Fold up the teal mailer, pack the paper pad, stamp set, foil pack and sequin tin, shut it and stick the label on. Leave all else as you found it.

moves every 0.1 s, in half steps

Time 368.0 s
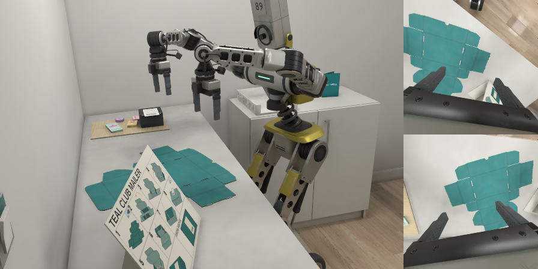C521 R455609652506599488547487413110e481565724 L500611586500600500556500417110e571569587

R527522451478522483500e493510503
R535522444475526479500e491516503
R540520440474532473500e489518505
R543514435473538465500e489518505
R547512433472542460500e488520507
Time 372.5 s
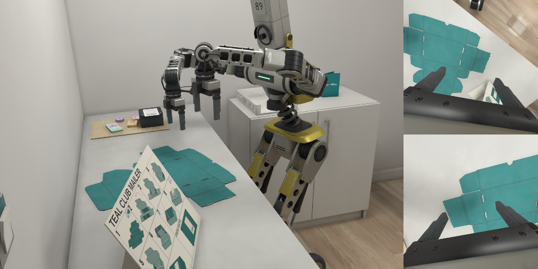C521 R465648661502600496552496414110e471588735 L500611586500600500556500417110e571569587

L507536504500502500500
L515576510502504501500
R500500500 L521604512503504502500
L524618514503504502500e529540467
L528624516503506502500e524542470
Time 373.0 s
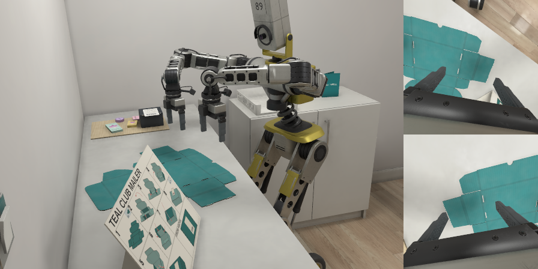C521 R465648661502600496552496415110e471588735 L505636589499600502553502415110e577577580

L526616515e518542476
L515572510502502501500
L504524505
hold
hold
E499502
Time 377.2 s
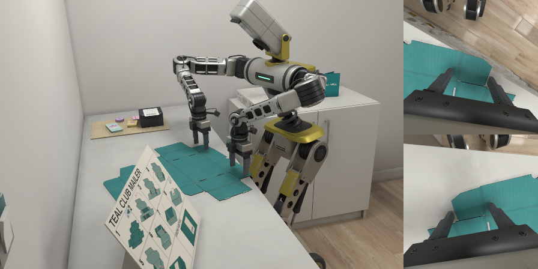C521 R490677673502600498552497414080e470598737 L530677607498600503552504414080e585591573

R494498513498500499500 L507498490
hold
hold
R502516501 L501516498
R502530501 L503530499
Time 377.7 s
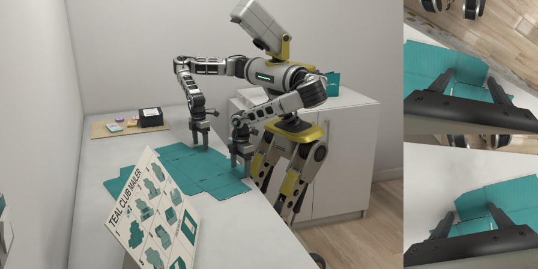C521 R490680673502600497552497415080e470598740 L530680607498600503551504414080e587592572

R502524501 L502524501
hold
L500506500
hold
R503506499 L499506502
R507504492 L497504510500498500500
R512502483503498499500 L495504517
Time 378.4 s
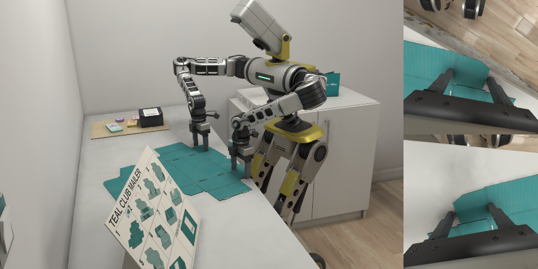C521 R491681673502600497552497415080e470600739 L530681607498600503552503414080e586593572

R509498484509498505500 L493500515491498495500
R505494491518500510500 L495494509483500488500e449480522
R506490489523500514500 L494490511477500486500e435474532
R506486487524498516500 L494486513475500486500
R509480486516498509500 L493482515484500491500
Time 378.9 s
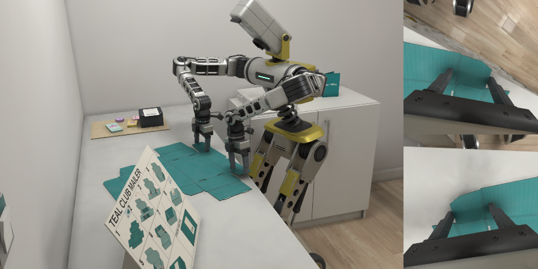C521 R491678671491598515551518416081e471596725 L530678608509599485552483416081e574588578

R510474482 L490474518
R514462477485500493500 L486462523513500506500
R514458477471500485500 L486458523529500515500
R499474504465500478500 L503474497535500522500
R481494534465500478475 L521494467533500521475
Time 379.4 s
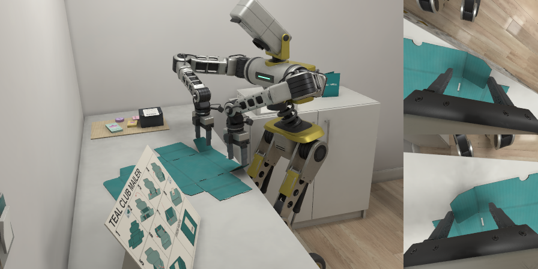C521 R493670669499600503552504415080e470594733 L529670611502600497553497415080e582587575

R475514540470500482500 L524514459530500518500
R482530530475500486500 L517530472524500516500
R492542512482500490500 L509542486518500510500
R500542500489500494500 L501542498511500506500
R502526492 L493526508505500504500e489508501
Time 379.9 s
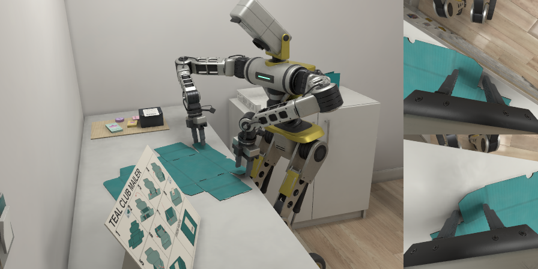C521 R489678675511598483551480417056e472602753 L533678604490598517551520417055e599596569

R506504487 L491504514
R509488486 L491486514
R508478488 L494478511
R509468484e498478487 L491468516
R514462477499500497494 L486462523500500500494
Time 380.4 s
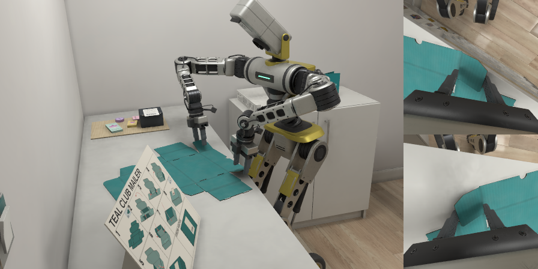C521 R491674672510598483551480416056e471600749 L531674608489598517552520417056e597593570

R518464470 L482464530
R522472463498500499494 L478472537502500501493
R526482458494500498500 L474482542507500504500
R527492456490500493496 L473492544511500506496
R524502459483500488500 L476502541518500510500e489512501
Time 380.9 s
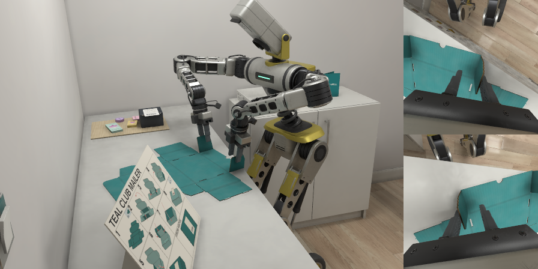C521 R497668663513597479550476417041e470598742 L525668617487597521551525418039e591591571

R520508464477500486500 L478510535521500513500e501516498
R518514470478500489500 L482516530521500513500
R517518472482500490500 L483518528518500510500
R514520477486500491500 L487520521514500509500
R512522483488500492500 L490522518512500508500
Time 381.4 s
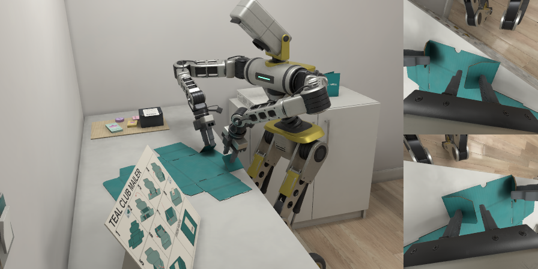C521 R502672654523590463547457423040e470605742 L520672625477590537547543423039e590597571

R508524488489500494500e501518503 L492522512510500507500
R504522493491500495500e501510503 L495520509509500505500
R503512497e501508504 L499514504
Re500504500 L500506500502500501500
R500502500
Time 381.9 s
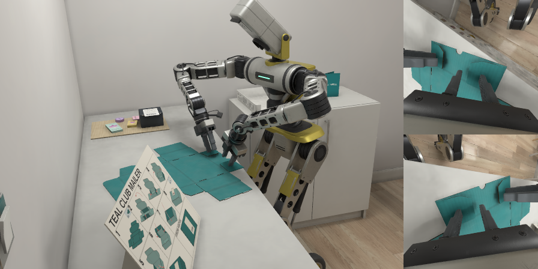C521 R503676653526587458545450426040e470608743 L518676627474587542546550426039e591601570

L500502500
R500500500 L500500500
R495490503502500501500 L502490494496500499500
R491478508507498504500 L504478489493500496500
R487468515510498507500 L507468483488500492500
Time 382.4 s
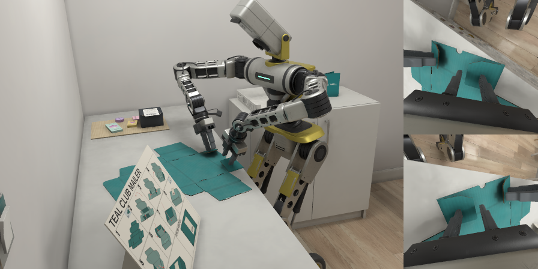C521 R502673654525588460546453425040e470606743 L519673626475588540546547425039e591599570

R486464519514500509500 L511466478486500491500
R483466528518500510500 L517466472482500490500
R477468533518500510500 L520468464482500490500
R464460533514500509500 L513460454486500491500
R450452526511500506515 L499452443490500493516
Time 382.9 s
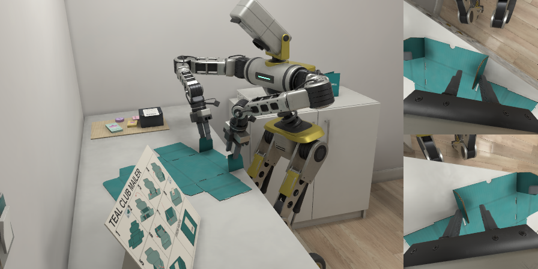C521 R496663661517595473550468420040e471598745 L523664617483595527550532419039e594592571

R419468504511500506500e501476498 L465468426490500493500e487478506
R391496480511500506500e496488467 L431494413490500493500e452492512
R379520465510500507500 L414520407490500493500e429508517
R381532464512500508500 L413534411489500494500e419520523
R382538462512500508500 L412540413487500494500e417526530
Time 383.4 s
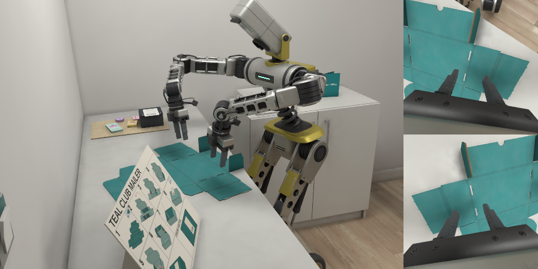C521 R468663656512598483551479417055e470597736 L506663594489598518552521417055e581591574

R386544462510500507500 L414542416487500494500
R403554467510500507500 L426552428489500494500
R421562471508500507500 L439562443489500494500
R442560477506500508500 L455560458490500497500
R466550487504500506500 L473550479492500499500
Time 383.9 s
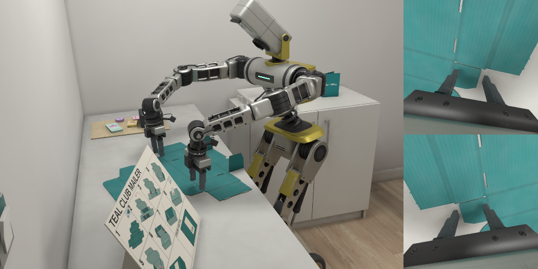C521 R444677648507599491552489416055e473606715 L488676577495599510552511416055e559604586

R487534494503500505500 L488534492
hold
L498506499498500499500
hold
hold
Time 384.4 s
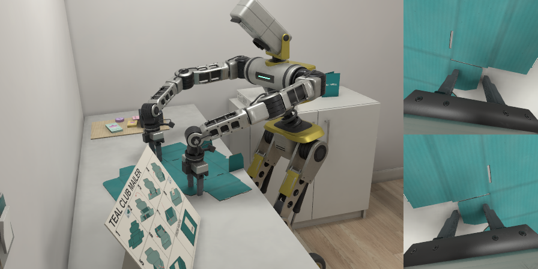C521 R443680647505600493553491415055e473609712 L487680576496600507553508415055e556607588

R503506490 L493504508
R507504483 L489504515
R508496482 L489496515
R508486488 L493486510
R509472486 L494470513
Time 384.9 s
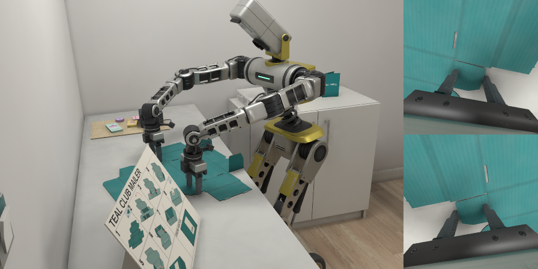C521 R443679645504600494552493415056e474608711 L485679577496600506553507415056e556606589

R512460483e499476491 L492460518e499472497
R517452474 L485454527
R519452473 L482454530
R509476490499498497500 L494476513502500501500
R494504513 L508504488502500501500
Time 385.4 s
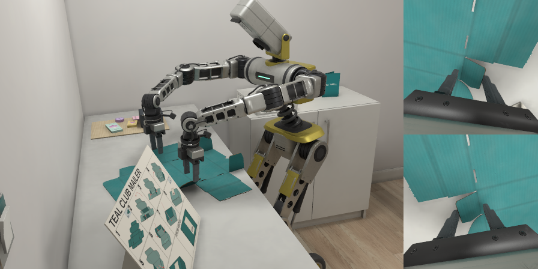C521 R445669642504600494553492415055e474602709 L484669580496600506553507415055e555600590

R484524524491500495500 L515524471511500506500
R486534525482500490500 L515534473517500512500
R493542515484500491500 L508542488515500511500
R500542500490500493500 L500542500510500507500
R505524491495500496500 L495524509
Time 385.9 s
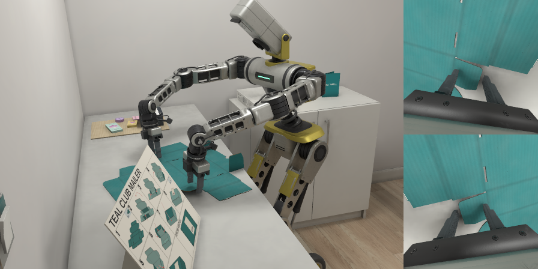C521 R442678646511598484552480417055e472609716 L486678576489598517552520417055e560607586

R508504488 L492504512502500501500
R509488486 L491488514
R508478488 L494478513
R509468484e500478494 L491468516e497476503
R514462477498500499494e500474485 L486462523502500501494
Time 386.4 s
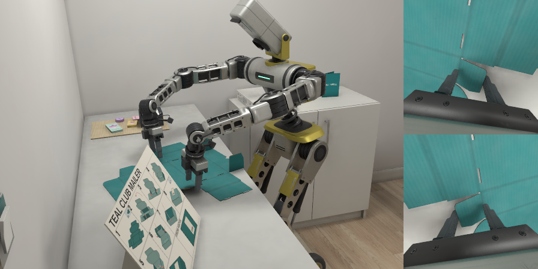C521 R444675644511598483552480417056e473607715 L484674579489598517552520417056e559605586

R519464468 L481464532
R525472462498500499488 L477472539502500501492
R526482458495500496500 L473482544505500504500
R527492456490500493496 L473492544510500507496
R524502459485500489500 L475504540518500510500
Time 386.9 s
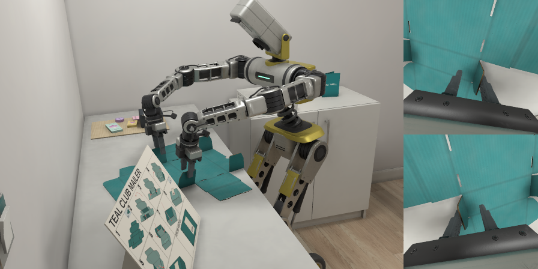C521 R450668634514597479551475418040e474605709 L478668589486597521551525418039e556602589

R522510465479500487500 L478510535522500511500
R520516471478500489500 L482516530519500512500
R517518474482500490500 L483518526517500512500
R514520477486500491500 L486522523516500509500
R511524480488500492500 L488524517512500508500
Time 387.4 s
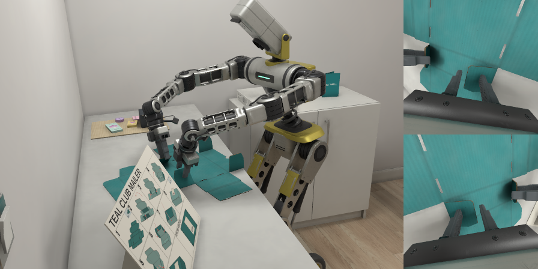C521 R455672626523590463548457423040e475611710 L473672597477590537548544424039e556609589

R508524488490500493500 L492524512509500505500
R505520491491500495500 L495520509509500505500
R503512497 L499512504
R501504498498500499500
R500504500
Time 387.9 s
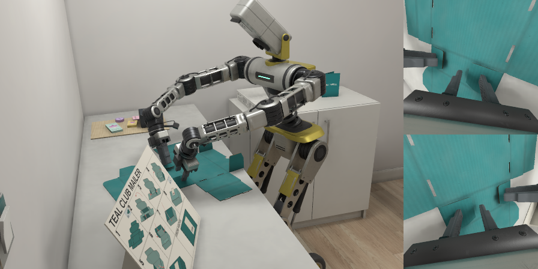C521 R457676624526587458546450426040e475615710 L472676599473587542546550427039e556613590

L500504500
hold
R500502500 L500502500
R497492503504500501500 L502492494497500497500
R494480506507500504500 L506480489493500496500e502474494
R491468514510500507500e493466502 L510468482489500494500
R487464521514500509500 L514462477486500491500
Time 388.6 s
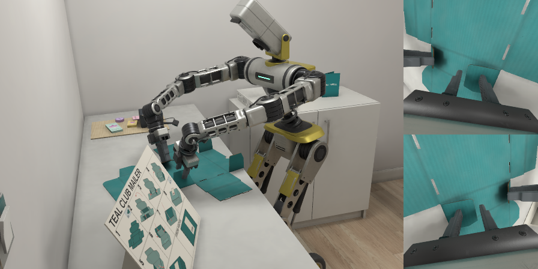C521 R455672625524589462547455424040e475612710 L473672596476589538547545424039e556609589

R480464529518500510500 L517464472483500488500
R478468537520500511500 L523468467481500488500
R483462541514500509500 L529462467486500491500
R491456548511500506540 L538456468489500494540
R500466571511500506500 L563466466489500494500
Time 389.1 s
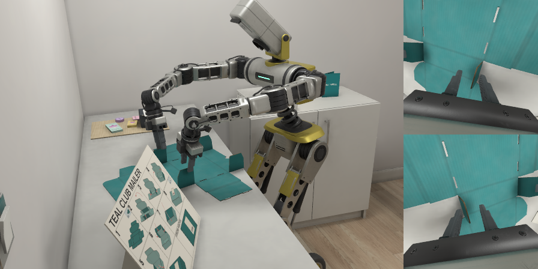C521 R451661636516595475550470419042e473602715 L481661588484595525551530419044e560599585

R505486596511500506500e484472589 L588486461490500493500e575464450
R508508607511500506500e489480599 L599508458490500493500
R510524608513498506500 L599526460490500493500
R508540606513498506500 L597540460488500492500
R508550599513500506500 L592550462488500492500
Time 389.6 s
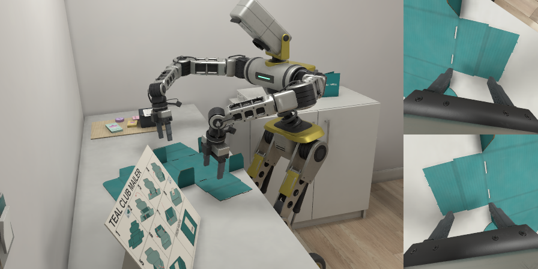C521 R453664663509598485552482417080e470599739 L506664578490598514552517417079e582594573

R509566583513500506500 L576564472488500492500
R510576560513500506500 L559576481490500493500e524516491
R509564532509500505500 L534564492492500493500
R505540512505500504500 L513540498
R501518503 L501518503
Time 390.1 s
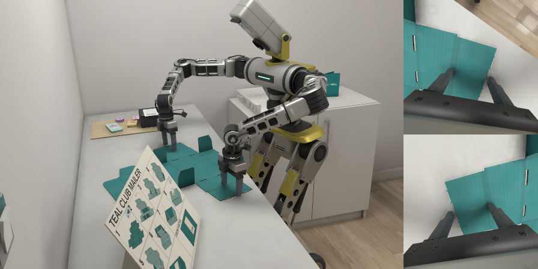C521 R455680677504600494553493415080e471604747 L520680573496600506553507416079e588598571

R502506501 L500506500
hold
hold
R507504492 L497504510
R511502485e496494486 L493502517
